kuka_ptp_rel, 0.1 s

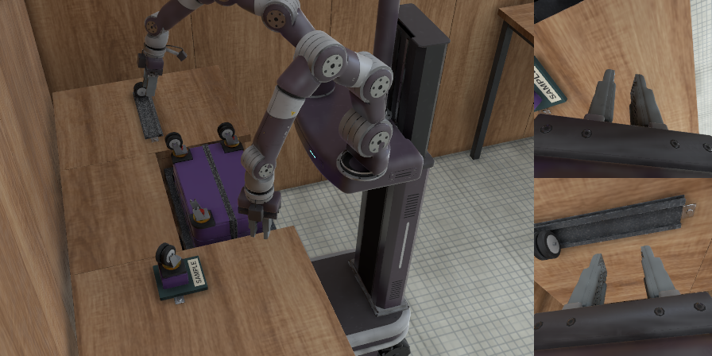R joints 32 39 18 73 13 38 -43, 524 -446 120, 25 1 -97, -2 100 0, 44. L joints 14 5 37 110 0 28 45, 354 262 111, 0 0 -100, -86 50 0, 22. Torso joints 701. Base. Camera 643 1355 1273, -20 -72 -66, -96 28 -1

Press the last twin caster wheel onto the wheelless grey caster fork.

R: PTP_REL {A1 2.09, A2 3.26, A3 -1.00, A4 -3.59, A5 1.60, A6 0.98, A7 -3.03}
